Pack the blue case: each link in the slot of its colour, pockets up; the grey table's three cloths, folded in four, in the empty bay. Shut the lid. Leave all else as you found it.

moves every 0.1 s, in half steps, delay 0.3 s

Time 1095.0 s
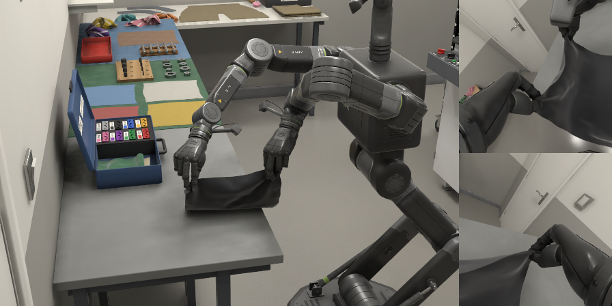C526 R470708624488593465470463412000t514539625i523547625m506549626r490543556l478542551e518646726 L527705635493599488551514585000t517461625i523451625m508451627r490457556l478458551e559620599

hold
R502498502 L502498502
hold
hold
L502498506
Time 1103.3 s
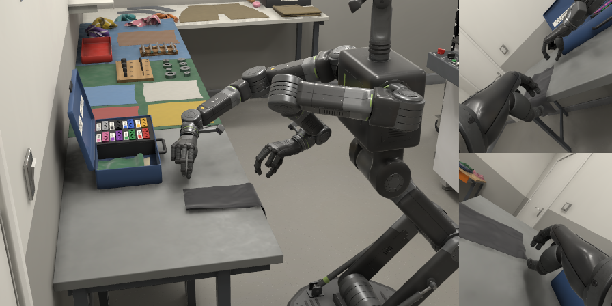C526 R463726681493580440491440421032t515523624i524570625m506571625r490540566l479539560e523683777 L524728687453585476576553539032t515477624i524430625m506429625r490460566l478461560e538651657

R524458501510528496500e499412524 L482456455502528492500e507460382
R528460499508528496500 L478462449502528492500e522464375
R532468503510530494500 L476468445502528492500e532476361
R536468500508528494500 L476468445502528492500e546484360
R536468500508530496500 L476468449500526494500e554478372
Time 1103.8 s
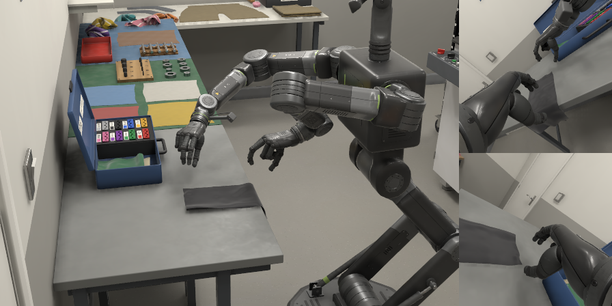C526 R467715682483585450472447420062t515509624i524585625m506585625r490540566l479539560e523667786 L521717679456589488586545523062t515491624i524415625m506415625r490460566l478461560e538641633

R536472502508530494500 L478470453500524496500e559470397
R532470501508526496500 L484476463500520496500
R528476501508524496500 L489484471502514496500
R522482501506520496500 L491486480502510496500
R516486501506514498500 L493486486502508498500e530500459
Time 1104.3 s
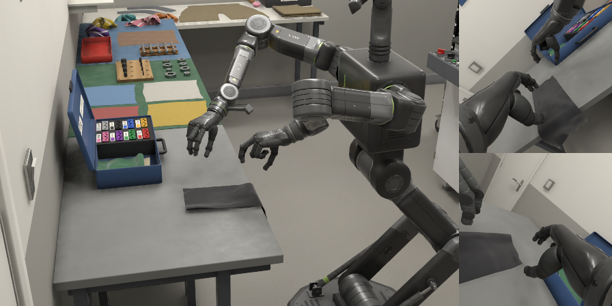C526 R474708683475589462449454427062t515508624i524585625m506585625r490540566l479539560e524637782 L515710667460592498592540502062t515492624i524415625m506415625r490460566l478461560e550634601

R510490500 L496492492500506500500e517506475
Le507506486
R502496500500500500500
hold
hold
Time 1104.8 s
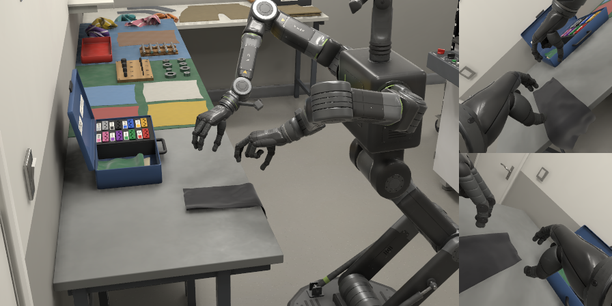C526 R479704684472591470438459433062t515508624i524585625m506585625r490540566l479539560e526623774 L513707662463593503593537494062t515492624i524415625m506415625r490460566l478461560e559632590

hold
B499501500
B491504500
B478510500
B466517500
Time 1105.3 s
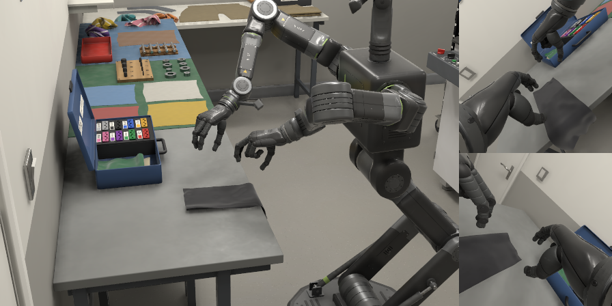C526 R479704684472591470438459433062t515508624i524585625m506585625r490540566l479539560e526622774 L513707662463593503592538494062t515492624i524415625m506415625r490460566l478461560e559632590

B461519500
B464517500
B475512500
hold
R484508505
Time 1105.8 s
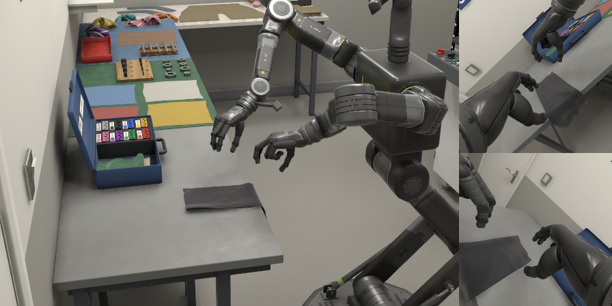C526 R496703680472591470438459433062t515508624i524585625m506585625r490540566l479539560e540622771 L530706657462593503592538494062t515492624i524415625m506415625r490460566l478461560e573632586

hold
hold
hold
hold
hold
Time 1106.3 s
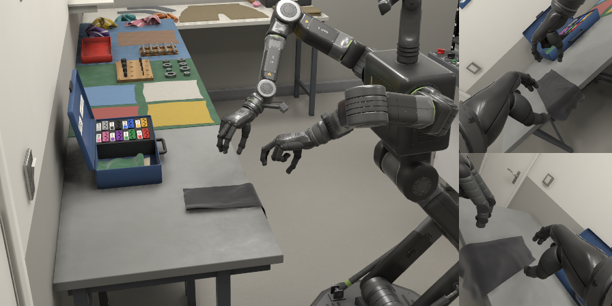C526 R498705679472591470438459433062t515508624i524585625m506585625r490540566l479539560e547623769 L532707657463593503593537493062t515492624i524415625m506415625r490460566l478461560e579632585

hold
L498500500
hold
hold
R512502501496502504500t500496500i500504500m500504500 L504502500500500506500t500503500i500497500m500497500
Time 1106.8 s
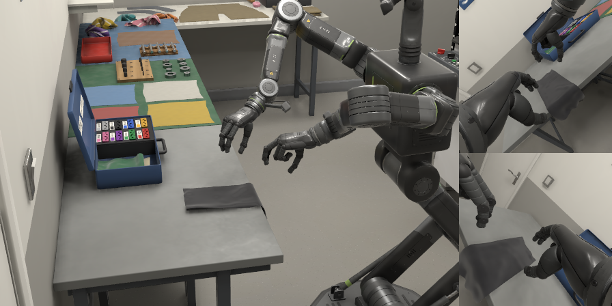C526 R500704679472591470438459433062t515508624i524585625m506585625r490540566l479539560e547622769 L533707656463593503592538494062t515492624i524415625m506415625r490460566l478461560e579632585

R520508503494502508500t500491500i500509500m500509500e493538528 L504508500501502512500t500509500i500492500m500492500
R528518505489504514500t500492500i500508500e488566543 L504518500503504518500e493552486
R532520505485506515500e488586547 L504520500503504522500e491576478
R538524506483506517500e492598550 L504524498503504526500t500502500m500498500e497590476
R542524506483506519500e496604546 L504524498505504528500e503594476
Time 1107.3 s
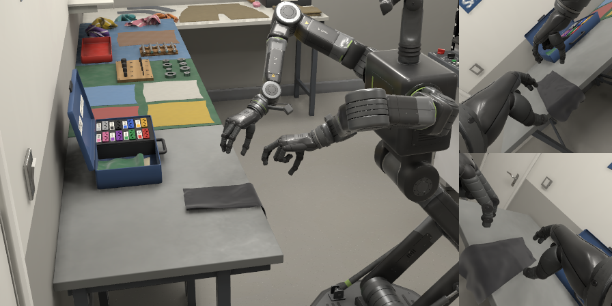C526 R502705679469589468439455435074t515503625i524591625m506591625r490540566l479539560e546626771 L533708656458591504590542493072t515497625i524410626m507410625r490460566l478461560e578634585

R542526506483506519500e500608538 L506526498505504528500e509594476
R542524506483506521500e507606532 L504524498505504528500e513588483
R540526506481506521500e509604524 L504526498505506528500e519582485
R540526506481506519500e509590512 L504526498505506528500e523578485
R540526504481506519500 L504526498505504528500e527578487
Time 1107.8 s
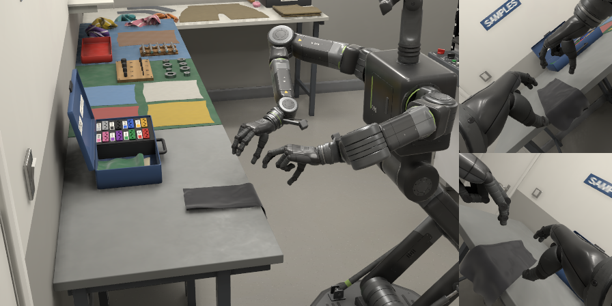C526 R510711680454578458444437446079t515500624i524594625m506594625r490540566l479539560e544649782 L533714656439579508578562491079t515501624i524407625m507406625r490460566l478461560e578655579

R540526504483506519500 L502526498505504528500e528574491
R538530502483506519500 L504528498505504528500e530570493
R532532501483504521500 L504530498505504528500e530568497
R524534501483504521500 L502532500505504528500e530568501
R516536501483504521500 L502534500505504528500e528566507
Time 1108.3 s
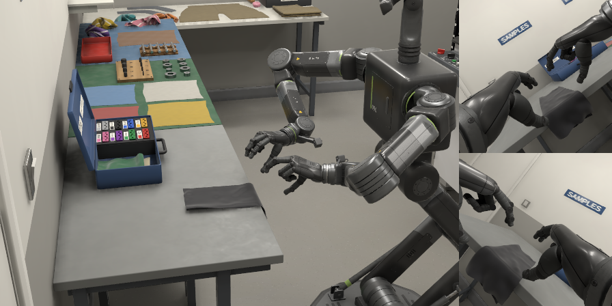C526 R519717681439561450453421460079t515500624i524594625m506594625r490540566l479539560e546671785 L533720656422561513561579491079t515500624i524407625m507406625r490460566l478461560e584675576

R514538499485502521500 L502536500507502528500
R512540499485502521500 L502538500507502528500
R510540498485504521500 L500536500507502526500
R510540498485504521500 L500536502505504526500e509546526
R510540498485502521500e521560471 L500538500505504526500e517552527
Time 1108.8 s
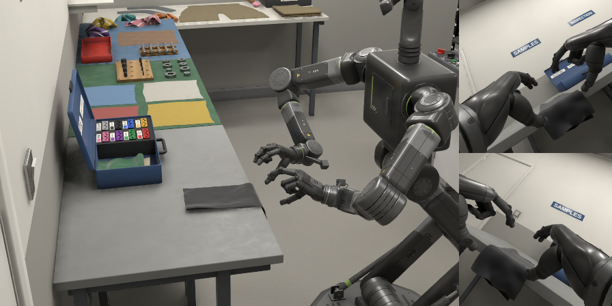C526 R524726681428541444468409474079t515500624i524594625m506594625r490540566l479539560e548687780 L533728656410540517539592493079t515500624i524407625m507406625r490460566l478461560e591692577

R512540499485502521500e529564475 L502538500507502526500e515552531
R510538498485504521500e529562471 L502536500507502526500e514552535
R510536498485504521500e531558469 L500532502505502524500e517548533
R508534498485502519500e533554471 L500528500503502520500e513538529
R508532500487502515500e531546473 L500520500503500514500
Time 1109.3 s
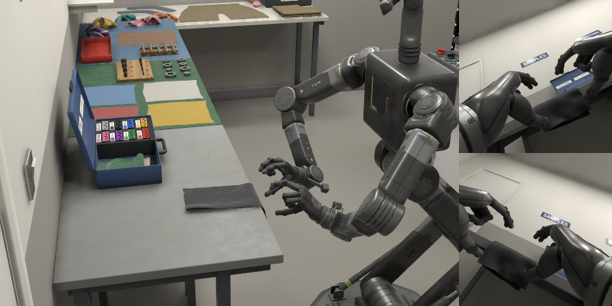C526 R526736681421519442485402488079t515500624i524594625m506594625r490540566l479539560e553702773 L533737656404517521516599497079t515500624i524407625m507406625r490460566l478461560e593704584

R506522500491502512500e523534477 L500512500504500510500
R506514500494502508500e519524485 L500510500502500508500e509518514
R502506500 L502506500
L502502500500500502500
hold
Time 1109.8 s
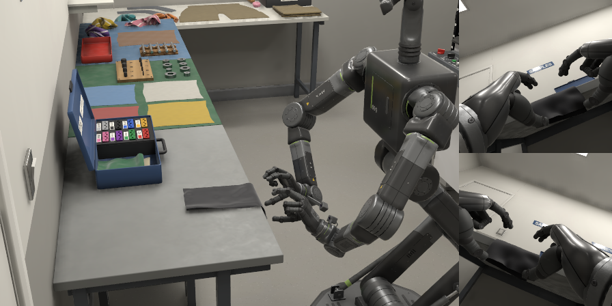C526 R528743681418501442499400499079t515500624i524594625m506594625r490540566l479539560e560714766 L532742656402501522501600500079t515500624i524407625m507406625r490460566l478461560e595713591

hold
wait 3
R500500502 L498498502
R500500502500500502500
hold
hold
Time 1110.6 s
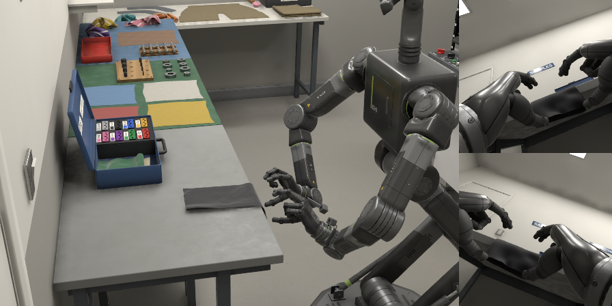C526 R528743681418500443500400500079t515500624i524594625m506594625r490540566l479539560e562716765 L533743656402500522500600500079t515500624i524407625m507406625r490460566l478461560e597714592

R498502498498500502500t500497500i500503500m500503500 L498502496502500502500t500503500i500496500m500497500
R494506498498500504500t500493500i500506500m500507500 L496504494502500506500t500507500i500493500m500493500
R488510497496500506500i500506500 L490506492502500508500i500493500m500493500
R484512497496500508500i500504500 L484506489502500510500
R478510495496500506500 L478504489
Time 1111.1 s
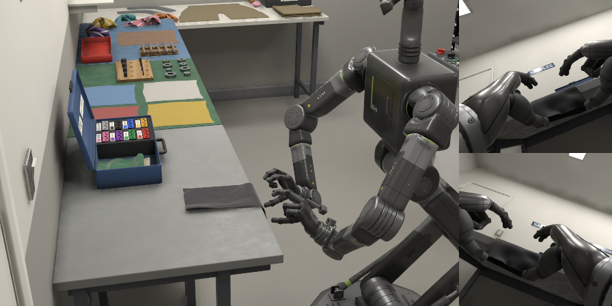C526 R527744681418499443501400501083t515498624i524596625m506596625r490540566l479539560e562716765 L532744656403499522499600501083t515502625i524405626m507405625r490460566l478461560e596715593

R474506495498500504500 L474502493502500504500
R470502493 L470498497
R468500493 L468498497
R468498493 L468498497
R468496491 L468498497
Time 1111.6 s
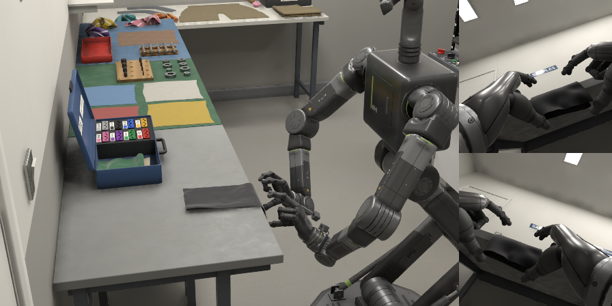C526 R522746679419493442506400504094t515493624i524601625m506601625r490540566l479539560e563718759 L527745654403493522493600502094t515508624i524399625m507399625r490460566l478461560e595716596

R470494493 L470496499
R476490495 L476492497
R488484497 L486484499
R498478498 L496476500
R502482500
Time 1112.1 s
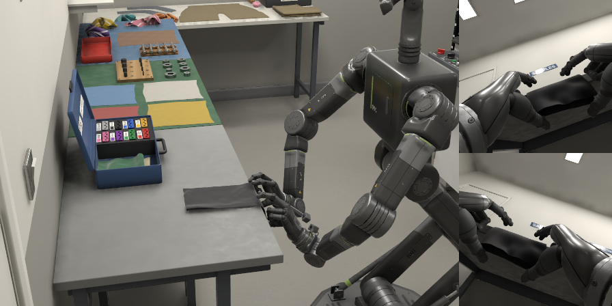C526 R514746677418493443506400504094t515493624i524601625m506601625r490540566l479539560e561718756 L519744653403493522493600502094t515508624i524399625m507399625r490460566l478461560e592716599

L504490500
hold
hold
hold
hold
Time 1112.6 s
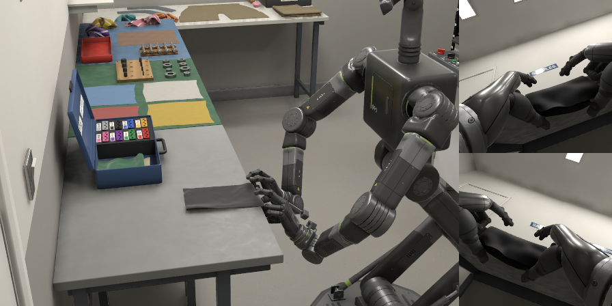C526 R513743677418493443506400504094t515493624i524601625m506601625r490540566l479539560e560716757 L518741653403493522493600502094t515508624i524399625m507399625r490460566l478461560e592714597

R506496502 L506498502
R512496503 L512496503
R520494505 L518494503
R526490505 L522492503
R528488505 L524490503
R528486505 L524490503
R528484503e495494512 L524488505e501492488
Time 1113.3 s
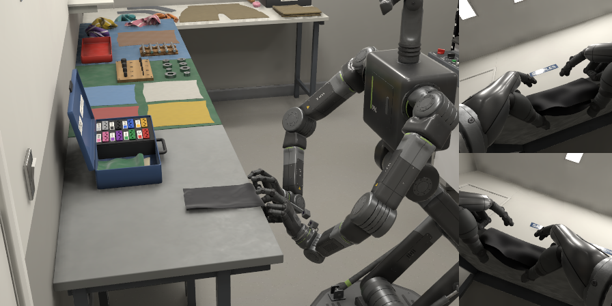C526 R515742677418493443506400504094t515493624i524601625m506601625r490540566l479539560e560716758 L519741653403493522493600502094t515508624i524399625m507399625r490460566l478461560e592714596

R526480505 L524486505
R522478505 L520482503
R520478503 L518480503
R520478503 L518480505
R520476503 L518480503
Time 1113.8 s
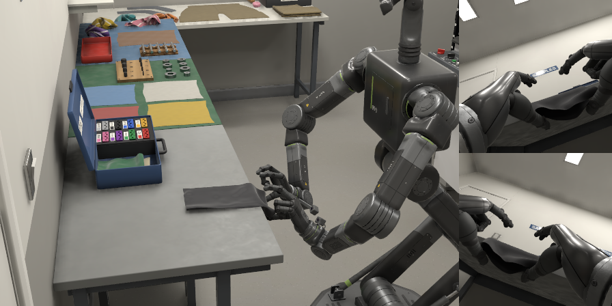C526 R521739679418493443506400504094t515493624i524601625m506601625r490540566l479539560e559715762 L525738654403493522493600502094t515508624i524399625m507399625r490460566l478461560e593713593

R516474503 L516478503
R512474503 L514476503
R510472502 L512476503
R510472500 L510474502
R506476500 L508474502
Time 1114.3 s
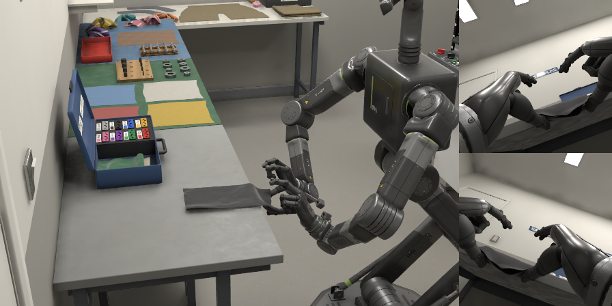C526 R526733679418493443506400504094t515493624i524601625m506601625r490540566l479539560e559713766 L529734655403493522493600502094t515508624i524399625m507399625r490460566l478461560e595711590

R504484502 L506476500
R502490500 L504484500
hold
R500498500
hold
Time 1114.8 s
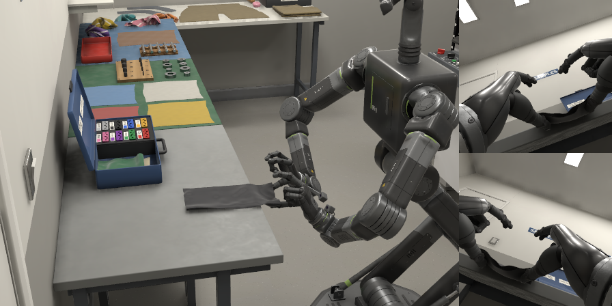C526 R528728680418493443506400504094t515493624i524601625m506601625r490540566l479539560e558710769 L532728655403493522493600502094t515508624i524399625m507399625r490460566l478461560e595708586

hold
R502500500t500504500i500495500m500494500 L500502500t500496500i499505500m500506500
R500504500 L500504500
R500504500t500504500i500496500m500494501 L500504500t500496500i500504500
R500504500t500504500i500496500m500494501 L500504500t500496500i500504500m500505501
R500504500t500504500i500495500m500495500 L500504500t500496500i500504500m500505500
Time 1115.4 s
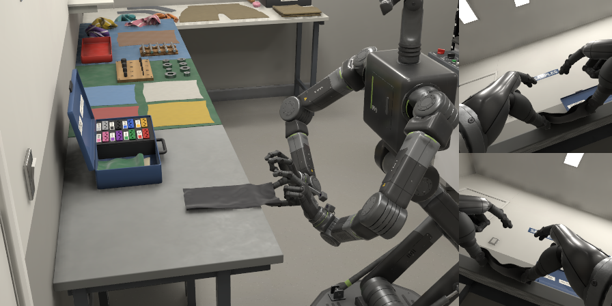C526 R528727680418493443506400504088t515495625i524598626m506598625r490540566l479539560e558710770 L532727655403493522493600502088t515505625i524402626m507402625r490460566l478461560e595708586

R500506500t500504500m500495500 L500504500t500496500i500504500m500505500
R500504500t500503500i500496500m500495500 L500504500t500497500i500504500m500505500
R500504500t500503500i500495500m500495500 L500504500t500496500i500504500m500505500
R500504500t500503500m500495500 L500504502i500504500m500505500
R500504500t500503500i500495500m500495500 L500504502t500497500i500504500m500505500
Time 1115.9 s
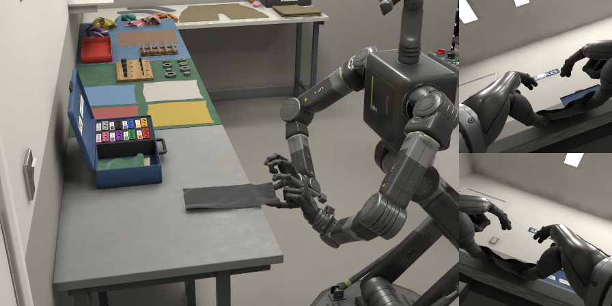C526 R527729680418493443506400504075t515501625i524591625m506590625r490540566l479539560e558711769 L531729655403493522493600502075t515499625i524408626m507410625r490460566l478461560e595709587

R500504500t500503500i500495500m500495500 L500506500t500497500i500504500m500505500
R500504500t500503500i500495500m500495500 L500506500t500496500i500504500m500505500
R500504500t500503500i500495500m500495500 L500504500i500504500m500505500
R500504500t500504500i500495500m500495500 L500504500t500496500i500504500m500505500
R500504500i500495500m500495500 L500504500t500496500i500504500m500505500
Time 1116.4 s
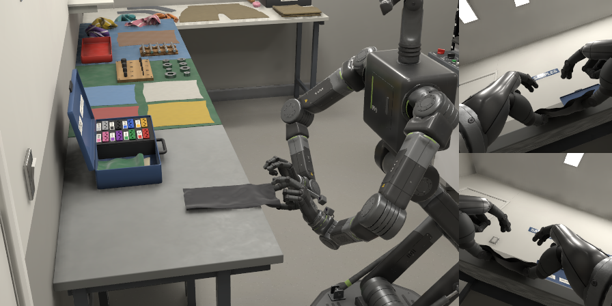C526 R527731679418493443506400504063t515505625i524584625m506582625r490540566l479539560e559712768 L531730655403493522493600502064t515495625i523414626m506417625r490460566l478461560e595710588

R500504500t500504500i500495500m500495500 L500504502t500496500i500505500m500505500
R500504500t500504500i500495500m500495500e496500492 L500504502t500496500i500505500m500505500
R500506500t500504500i500495500m500495500 L500506500t500496500i500505500m500505500
R500506498t500505500i500495500m500495500 L500506500t500496500i500505500m500505500
R500506500t500505500i500495500m500495500 L500504500t500495500i500506500m500505500
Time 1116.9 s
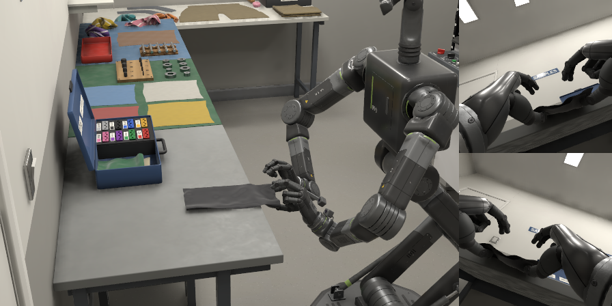C526 R527732679418493443506400504050t515510625i524576625m506574625r490540566l479539560e559713767 L531732655403493522493600502051t515489625i523421626m506425625r490460566l478461560e596711589

R500504500t500505500i500495500m500495500 L502504500t500495500i500506500m500505500e494498504
R500504500t500506500i500495500m501495500 L502506500t500495500i500506500m500505500
R502506500t500506500i500495500m501495500 L500506500t500495500i500506500m500505500
R502506500t500506500i500494500m500495500 L500504500t500495500i500506500m500505500
R502506500t500506500i500494500m500494500 L500504500t500494500i500506500m500505500
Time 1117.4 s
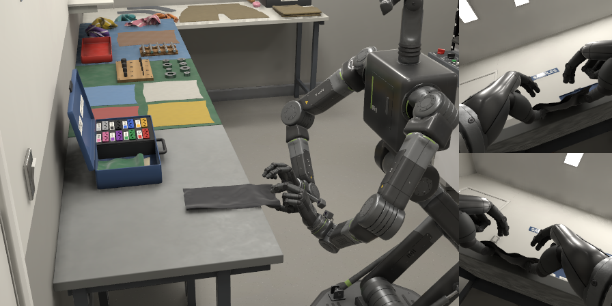C526 R527734679418493443506400504036t515517625i524569626m506567625r490540566l479539560e559713766 L531734655403493522493600502036t515483625i523430626m506433625r490460566l478461560e595711590

R500506500t500506500i500494500m500494500 L500504500t500494500i500506500m500505500
R500506502t500506500i500494500m500494500 L500506500t500494500i500506500m500505500
R500504500t500506500i500494500m500494500 L500506502t500494500i500506500m500505500
R500504500t500506500i500494500m500494500 L500506502t500494500i500506500m500506500
R500504500t500506500i500494500m500494500 L500504500t499494500i500506500m500506500
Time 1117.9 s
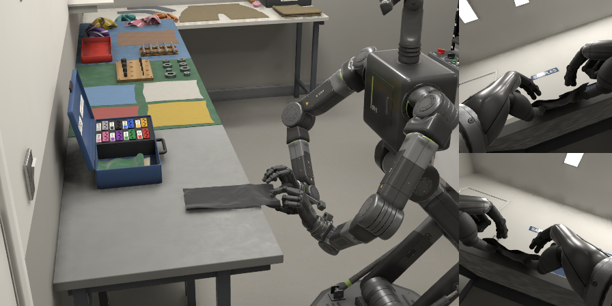C526 R527736679418493443506400504018t515526625i524560626m507558626r490540566l479539560e560714765 L531735655403493522493600502020t515475625i523439626m506440626r490460566l478461560e595712591

R502506500t500506500i500494500m500494500 L502504500t499494500i500507500m500506500
R502504500t500507500i500493499m500495500 L502504500t500494499i500507499m500506499
R500502500t500507499 L500504500t500493499i500507498m500505499
R500500500t500508499 L500502500t500494500
Rt500507498i499497499m499496498 Lm500503500
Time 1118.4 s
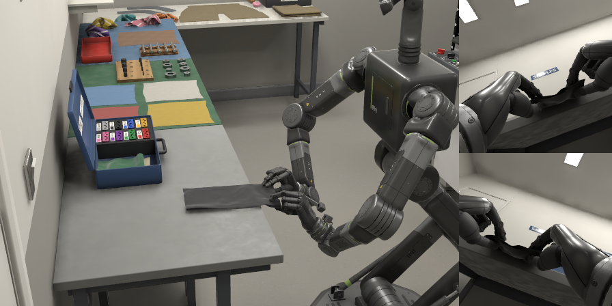C526 R527737679418493443506400504001t515534625i524551626m507549626r490540566l479539560e560715765 L531737655403493522493600502003t515466625i524448626m506449626r490460566l478461560e595713592

Rt501514496i498495498m499492496r500500498l500500498 Lt501494498m499504498
Rt502521492i496491496m498489493r500500497 Lt502486495i497506498m499509496r500500498l501499498
Rt503523491i496490496m498488493l500500497 Lt502479492i496510496m498512494r500500497
Rr500500497 Lt503477492i496511496m498511494l501499497
Rr500500497l501501498 Lr500500497
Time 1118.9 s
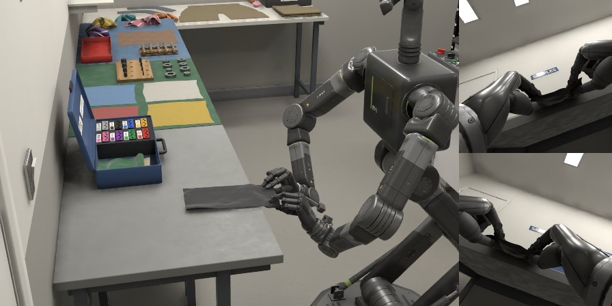C526 R527738679418493443506400504000t514536625i524548625m507549627r490540565l479540559e560715764 L531738655403493522493600502000t515464625i525451625m507451626r490460566l478461559e595713592

Rm498489494r500500497l501501498 Lr500500497l500500498
Rr500500497l501501498 Ll500500498
Rr500500497l500500498 Lr500500497l500500498
Rl500500498 Ll500499498
Rr500501497l500500498 Lr500499497l500499498
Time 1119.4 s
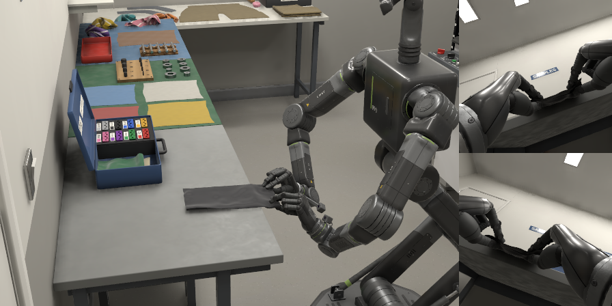C526 R527738679418493443506400504000t514536625i524548625m506548626r490540561l479540555e560715764 L531738655403493522493600502000t515464625i524452625m508452626r490460562l479460556e595713592

R500498502500500498500l500501498 L500496500r500499497l500499498
R500492502502500496500 L500492500498500496500l500499498
R498484500504500492500r499501499l500501499 L498484498498500490500r500499498l500499498
R496474500507502488500 L496474498499500486500
R494468500509502482500r500501499 L494468498497500482500r499499499
R494464500509500480500r500502499 L494462500497500478500r499499499
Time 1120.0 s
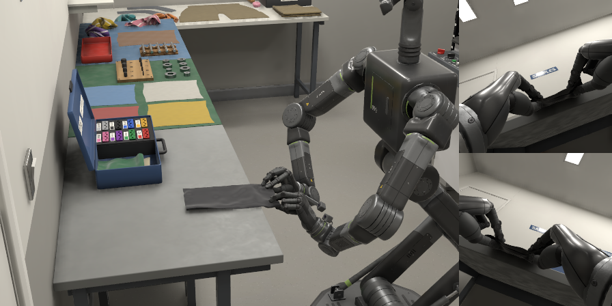C526 R527737679418495442504400503000t514536625i524548625m504547626r490541557l478541552e560715765 L530737655403495522495600501000t515464625i524452625m508452626r490459557l478459552e595713591

R492460500509500480500 L494460500497500478500
R488460499511500480500e483462531 L490460498497500478500
R484458499511500480500e481458527 L486460497497500478500r500499500
R480458497511500478500 L480458497497500476500
R476458497509500478500 L476456495497500476500e493454472
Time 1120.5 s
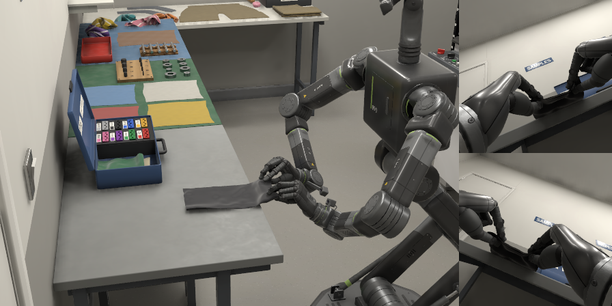C526 R525729679418512444488401495000t514536625i524548625m504547626r490543556l478542551e558708772 L528729655403512522513599500000t515464625i524452625m508452626r490458556l478458551e596705583

R474458497509500478500 L474458495497500478500e491454476
R470458497511500480500 L472458495497500478500
R470456497511500480500 L470456495497500478500
R470456497511500480500 L470456495497500476500
R470456497511500478500 L470456495497500476500
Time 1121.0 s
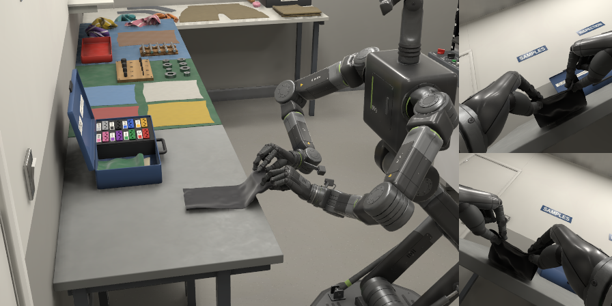C526 R519720678423532446470405486000t514536625i524548625m504547626r490543556l478542551e553698779 L523720654408532521532595498000t515464625i524452625m508452626r490457556l478458551e595695576

R468456495511500478500e480448507 L470454495497500478500
R464454494511500478500e480444503 L468454493495498478500
R460452496511502480500e480442503 L464452492495498478500
R460452496511502480500 L460450492497500476500
R458452496511500478500 L458450492497500476500e480434499
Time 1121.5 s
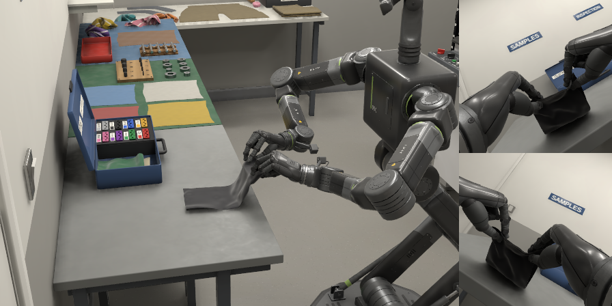C526 R511710676430551449454414477000t514536625i524548625m504547626r490543556l478542551e549687782 L515710653416551521551586496000t515464625i524452625m508452626r490457556l478458551e594684571

R456450494511500478500 L456448492497500476500e480430501
R456448494511502478500 L456450492497500478500e482430503
R456448494511502480500 L458448492497498478500
R458446494511500480500 L458448492497498478500
R458448496509500480500 L458446492497498478500
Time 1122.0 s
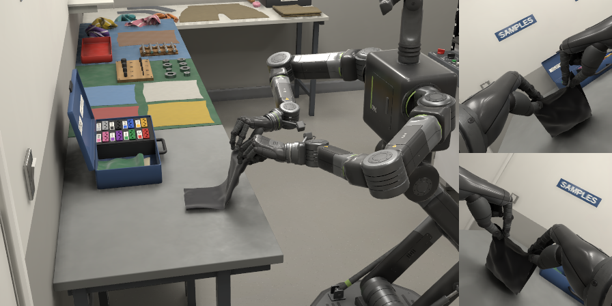C526 R501699674441567455440426469000t515536625i524548625m504547626r490543556l478542551e545672782 L505699651429567520568574494000t515464625i524452625m508452626r490457556l478458551e589669570

R458446496509500482500e493430486 L460446492497500480500
R458446496509502484500e495428484 L462444492497500482500
R460444496509502484500 L462442490499498482500
R460444496507502484500 L462442490499498484500
R462442496507500486500 L462442490499500484500e493434526
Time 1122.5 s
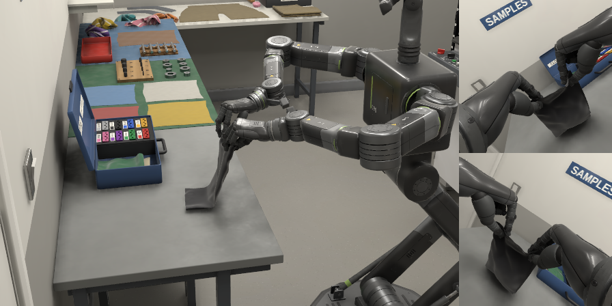C526 R491687672453579461429440463000t515536625i524548625m504547626r490543556l478542551e542656779 L495687650442580518580560493000t515464625i524452625m508452626r490457556l478458551e585653573

R464440498507500488500 L466442492497500486500e495430530
R472440499505502488500 L472438493499498488500
R478438501504502490500 L480436495498498490500
R486436499502500494500e509452484 L486434495500500492500
R490434502502500496500e511454486 L492432496500500494500
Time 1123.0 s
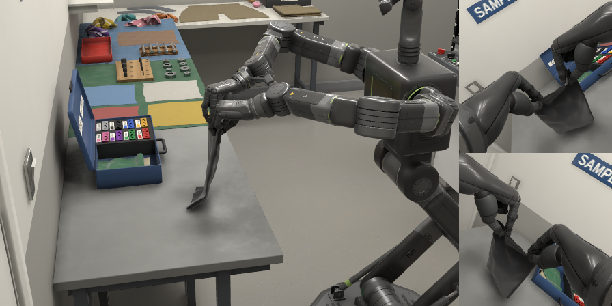C526 R482674671464587466422452460000t515536625i524548625m504547626r490543556l478542551e542641773 L487674648454587518587548492000t515464625i524452625m508452626r490457556l478458551e583636578

R494432502502502496500e509464486 L496432496
R496434502502502496500e509470488 L498434496500498496500
R496440504500502496500 L498440496500498496500
R496454504 L498452498
R498468504502500498500 L498468498498500498500
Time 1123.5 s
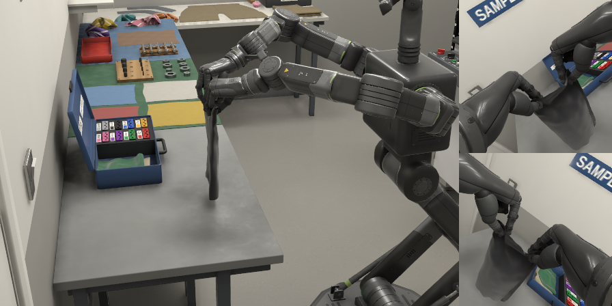C526 R480658670469589468419457459000t515536625i524548625m504547626r490543556l478542551e544630770 L484658648459589518590543493000t515464625i524452625m508452626r490457556l478458551e584625583

hold
L500494496
hold
hold
hold
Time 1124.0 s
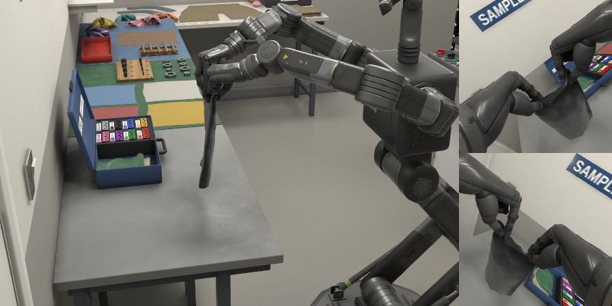C526 R479650670470590468419459459000t515536625i524548625m504547626r490543556l478542551e545625768 L484650648461590518591541493000t515464625i524452625m508452626r490457556l478458551e585621585

hold
hold
hold
hold
hold
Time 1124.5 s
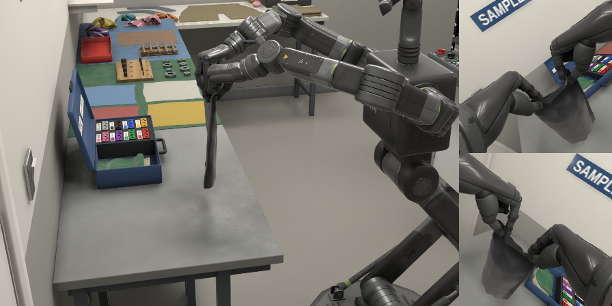C526 R479650670470590468419459459000t515536625i524548625m504547626r490543556l478542551e545625768 L484650648461590518591541493000t515464625i524452625m508452626r490457556l478458551e585621585

hold
hold
hold
hold
hold
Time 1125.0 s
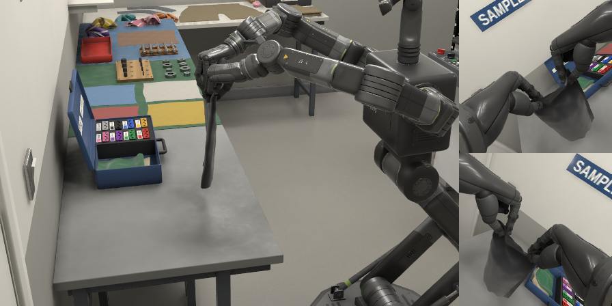C526 R479650670470590468419459459000t515536625i524548625m504547626r490543556l478542551e545625768 L484650648461590518591541493000t515464625i524452625m508452626r490457556l478458551e585621585

hold
hold
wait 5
B504495500
B510486500
B517477500
